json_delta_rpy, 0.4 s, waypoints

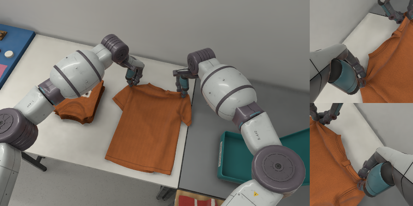R 836 -411 74, -42 -8 -90, 89 16 -43, 0, tips 21 52 151, 31 67 154, 6 67 153. L 901 -176 60, -30 12 -95, -72 63 31, 0, tips 22 -52 151, 30 -70 154, 6 -66 151. Base. Camera 295 -201 986, 47 -8 -88, -3 -100 7

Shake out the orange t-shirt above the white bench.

{"right": {"position": {"x": 9.8, "y": -2.7, "z": -16.0}, "rotation": {"roll": -0.8, "pitch": 1.6, "yaw": 2.0}, "thumb": {"thumb_x": 3.8, "thumb_y": 18.2, "thumb_z": -7.2}, "index": {"index_x": -1.8, "index_y": -15.7, "index_z": -6.8}, "middle": {"middle_x": 0.3, "middle_y": -5.2, "middle_z": -2.4}}, "left": {"position": {"x": 9.8, "y": -2.4, "z": -9.4}, "rotation": {"roll": 3.8, "pitch": -0.4, "yaw": -2.0}, "thumb": {"thumb_x": 2.0, "thumb_y": -18.8, "thumb_z": -7.9}, "index": {"index_x": -1.3, "index_y": 15.7, "index_z": -6.5}, "middle": {"middle_x": -0.7, "middle_y": 1.3, "middle_z": -0.5}}}
